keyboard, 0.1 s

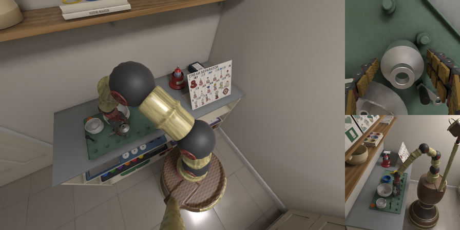R -348 778 364, 1 100 0, -31 0 -95, 86. Base. Camera 820, 0 85 53, 100 0 0

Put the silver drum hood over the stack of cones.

> f2
